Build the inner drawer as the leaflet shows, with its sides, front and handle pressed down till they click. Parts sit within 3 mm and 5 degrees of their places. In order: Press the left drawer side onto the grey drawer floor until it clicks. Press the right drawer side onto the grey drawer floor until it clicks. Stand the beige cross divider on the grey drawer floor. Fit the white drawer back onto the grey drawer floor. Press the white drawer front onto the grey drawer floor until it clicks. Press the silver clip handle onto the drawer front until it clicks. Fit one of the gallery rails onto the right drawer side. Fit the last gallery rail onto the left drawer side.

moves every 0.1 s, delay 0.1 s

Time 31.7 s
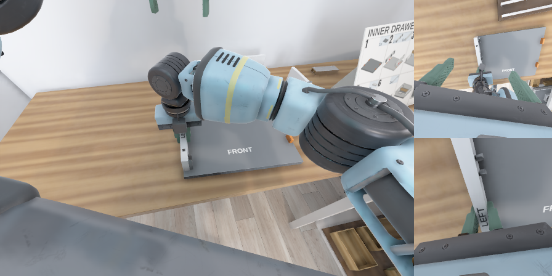C553 R480600326500600501599500514018e549544288 L483530364500600500598500479110e439505308 E513553

hold
hold
R500499500
R500494500
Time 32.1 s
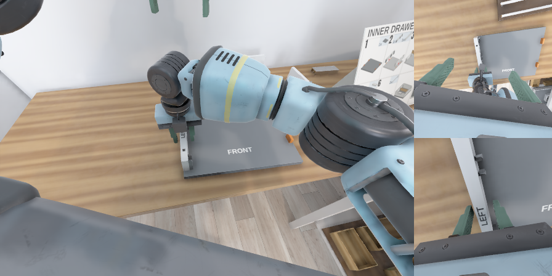C553 R481600326501600501599499514040e549544288 L483531364500600500598500479110e439505308 E513553

R500486499
R500476499
R501469500
R508467499
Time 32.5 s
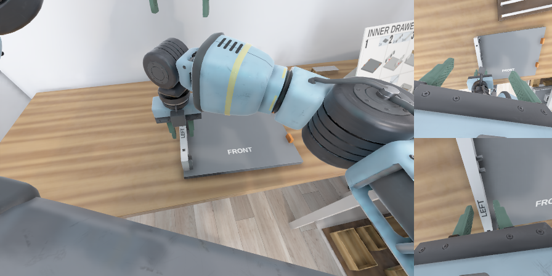C553 R481592325501600501599499514040e549541288 L483531364500600500598500479110e439505308 E513553

R516472497
R526484494500500501500e530490501
R530497493e535495500
R521507495e523502500
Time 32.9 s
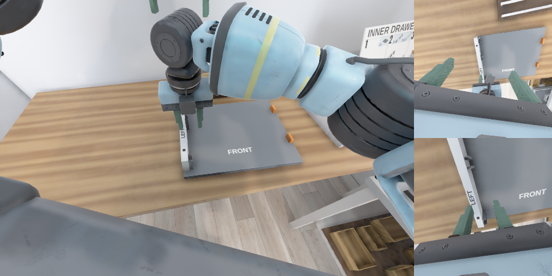C553 R489583324500600501599500514040e556535289 L483531364500600500598500479110e439505308 E513553

R508511497e510508500
R501508499e503506500
hold
hold
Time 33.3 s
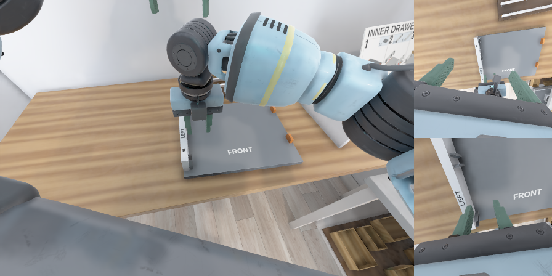C553 R493586323500600501599500514040e563537289 L483531364500600500598500479110e439505308 E513553

hold
B501500499
B510499491
B525497477
B540494464
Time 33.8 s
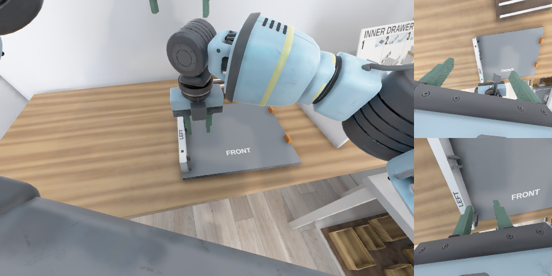C553 R493585323500600502599500514040e562537289 L483530364500600500598500478110e439505308 E513553

B550492455
B554491452
B550492455
B540494463
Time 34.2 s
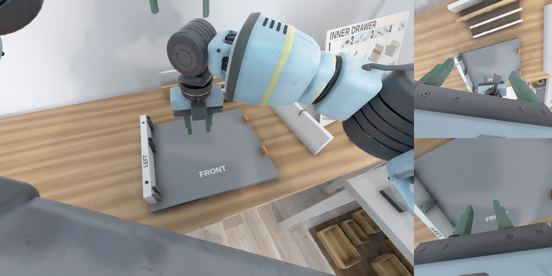C553 R493586323500600501599500514040e560537287 L483531364500600500598500479110e436505304 E513553

B526496476
L498498497501500500500
hold
hold
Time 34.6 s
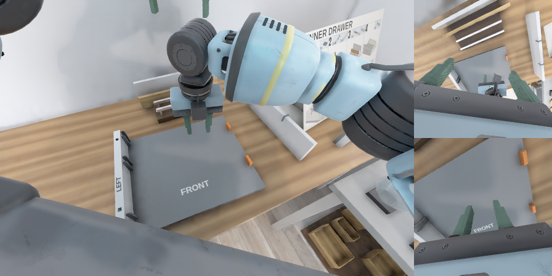C553 R492586323500600501599500514040e562537288 L483531364499600500598501479110e439505307 E513553

hold
hold
hold
hold
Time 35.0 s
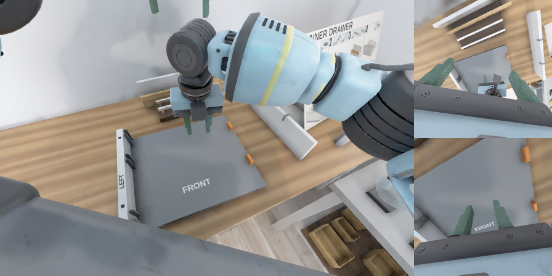C553 R492586323500600501599500514040e562537288 L483531364500600500598500478110e439505307 E513553

hold
hold
hold
R507496501500502500500
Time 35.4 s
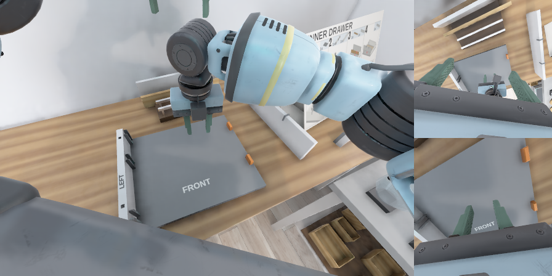C553 R493586323500600501599500514040e563537289 L483531364500600500598500478110e439505308 E513553

R515492502500504500500
R530491503500507500500
R544493505500511500500
R553495507500513500500
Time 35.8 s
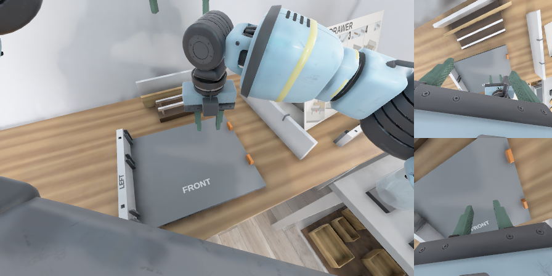C553 R502583324500600501600500506040e569536288 L483531364500600500598500478110e439505308 E513553

R555497507500513500500e543499489
R555498506500514500500e541497487
R554499506500514500500e539498485
R554499506500514500500
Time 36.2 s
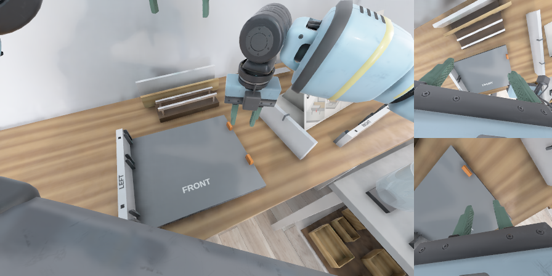C553 R525581327500600502599500485040e587536283 L483531364500600500598500478110e439505308 E513553

R555500507499513500500
R555500507499513500500
R555501506500514500503
R555501506500514499500e526499482
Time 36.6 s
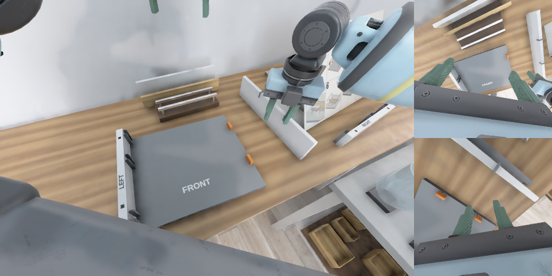C553 R549581330499600501594501466040e602537276 L483531364500600500598500478110e439505308 E513553

R555501507500514499500e524498481
R554501507500513500500e520499484
R554501506500513500500e519501483
R555502506500514500500e516500485
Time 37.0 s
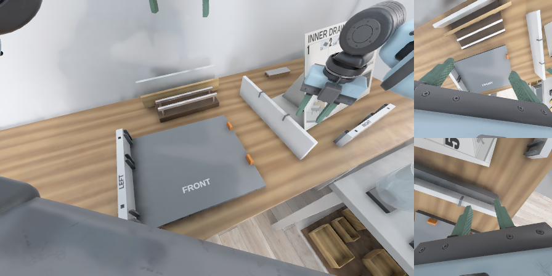C553 R573582333500600501585501448043e613536268 L483530364500600500598500478110e439504308 E513553

R555502507500514500500
R554504507500513499500
R554504506500513499500
R555504506500514500500
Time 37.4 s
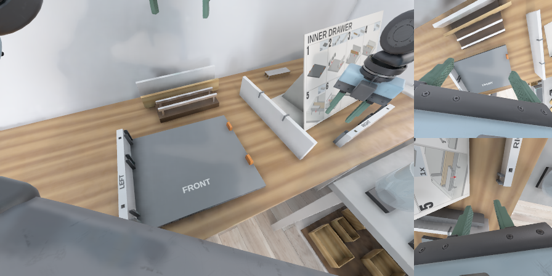C553 R596583337500600501573501431043e619538263 L483531364500600500598500478110e439505308 E513553

R554505506500514500500
R553507506500513499500
R548509506501512499500
R535511505501509500500
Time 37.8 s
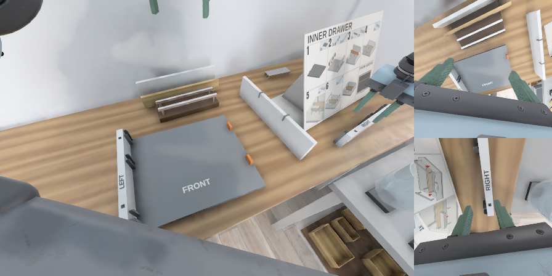C553 R619586339500600501557501418043e620539261 L483531364500600500598500478110e439505308 E513553

R520510503500505499500
R508506502500502499500e498498502
R502502501
hold
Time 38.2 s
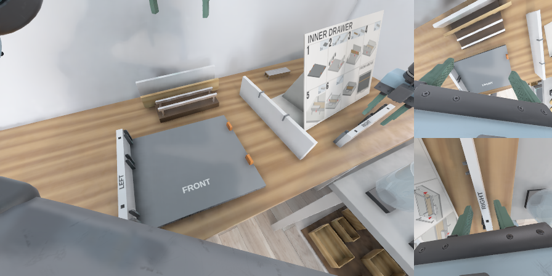C553 R627589340500600501552501414043e619540263 L483531364500600500598500479110e439505308 E513553

hold
R499505501
R499511501
R499518501
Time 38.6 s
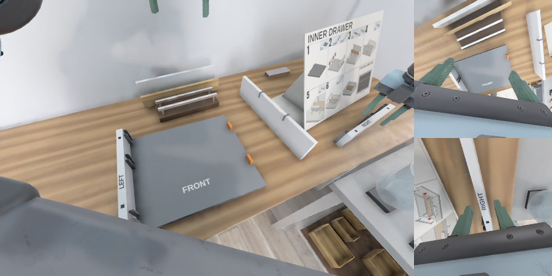C553 R627590341500600501552501414043e619540263 L483531364500600500598500478110e439505308 E513553

R500522501
R500523501500499500500
R500522500
R500518500
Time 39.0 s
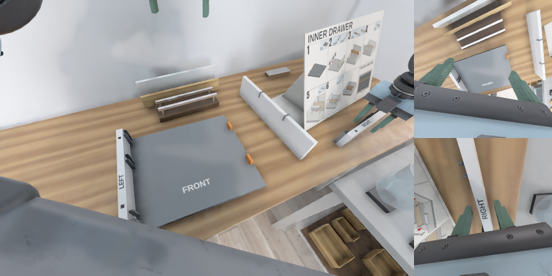C553 R627599341500600501552501415043e618544263 L483531364500600500598500478110e439505308 E513553

R500514500
R500507500
hold
hold
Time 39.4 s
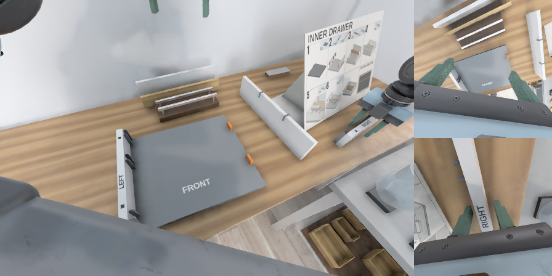C553 R627604341500600501552501415043e618547263 L483531364500600500598500478110e439505308 E513553

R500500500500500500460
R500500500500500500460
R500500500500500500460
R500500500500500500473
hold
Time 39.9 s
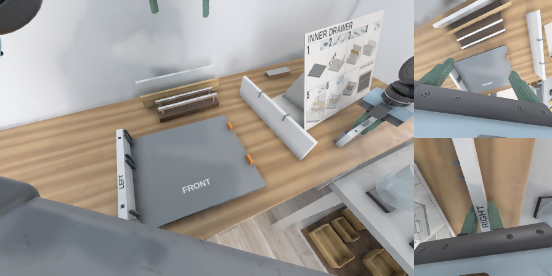C553 R627604341500600501552501415018e618547263 L483531364500600500598500478110e439505308 E513553

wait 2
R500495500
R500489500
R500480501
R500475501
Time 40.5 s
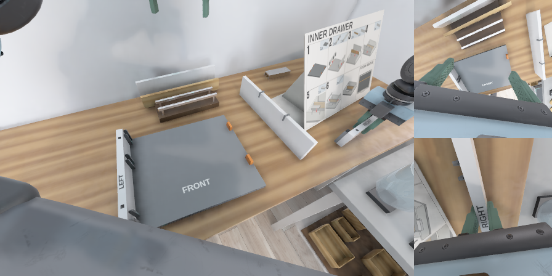C553 R627602341500600501552501415018e618546263 L483531364500600500598500478110e439505308 E513553

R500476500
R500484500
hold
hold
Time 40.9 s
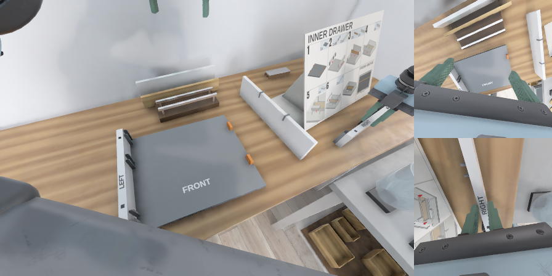C553 R627593341500600501552501415018e619542263 L483531364500600500598500478110e439505308 E513553

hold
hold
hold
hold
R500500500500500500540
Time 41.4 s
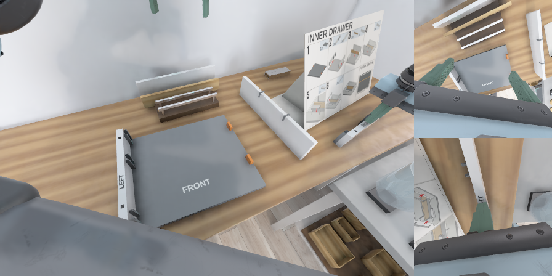C553 R627593341500600501552501415000e618542263 L483531364500600500598500478110e439505308 E513553

R500500500500500500540
R500500500500500500537
hold
hold
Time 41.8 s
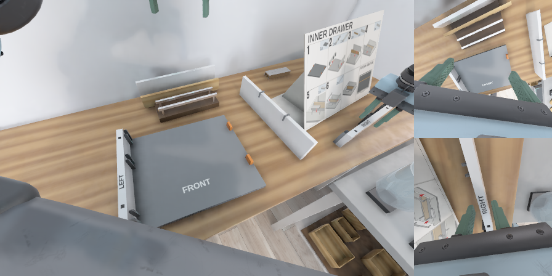C553 R627593341500600501552501415040e618542263 L483531364500600500598500478110e439505308 E513553

hold
R499503500
R498508499
R498515499
R499521499
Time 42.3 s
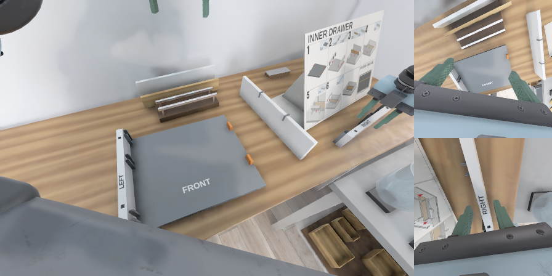C553 R627595341500600501552501415041e619543263 L483531364500600500598500478110e439505308 E513553

R500523499
R500520500
R500512500
R500505500
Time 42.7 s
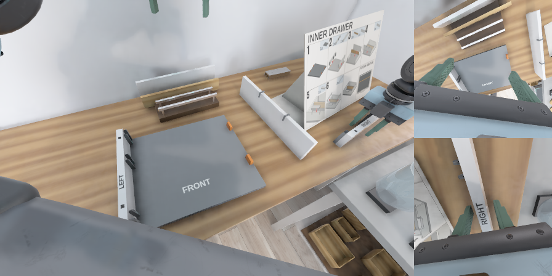C553 R626603341500600501552501415041e619547263 L483531364500600500598500478110e439505308 E513553

hold
R500500500
R500500500500500500460
R500500500500500500460
R500500500500500500460
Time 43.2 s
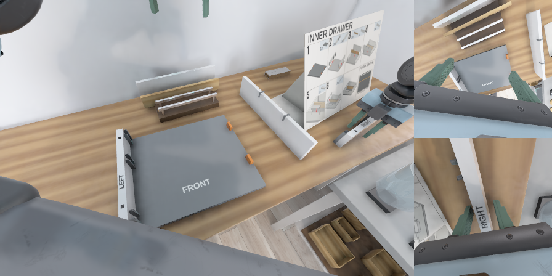C553 R626605341500600501552501415041e618548263 L483531364500600500598500478110e439505308 E513553

hold
hold
hold
R500497500
R500492500
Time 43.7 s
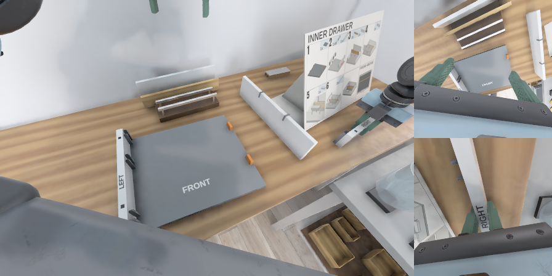C553 R626605341500600501552501415018e618548263 L483531364500600500598500478110e439505308 E513553

R500484501
R500476501
R500474500
R500480500
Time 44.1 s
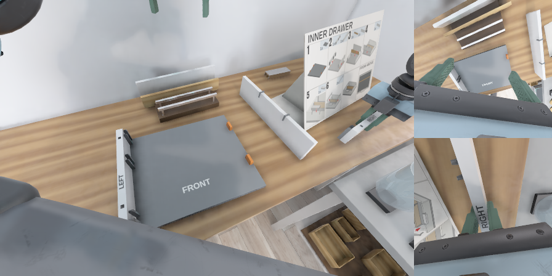C553 R626598341500600501552501415018e618545263 L483531364500600500598500478110e439505308 E513553

R500488500
hold
hold
hold
R496493504500498500500
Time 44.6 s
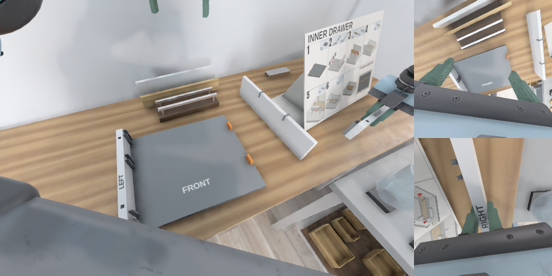C553 R626594341500600501552501415018e619543263 L483531364500600500598500478110e439505308 E513553

R490486507500496500500
R477477504501493499500e499487502
R465473496501490499500e506486494
R458473486500488500500e510488489
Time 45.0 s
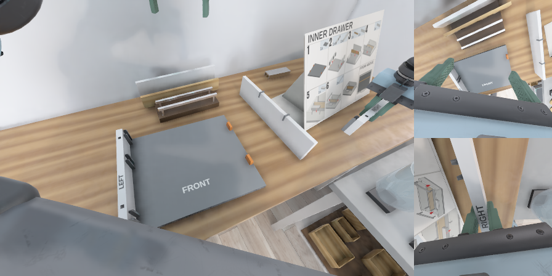C553 R621588342500600501557501418018e617540264 L483531364500600500598500478110e439505308 E513553

R456478477500487500500
R456482472500487500500
R456484471500487500500
R455486471499487500500
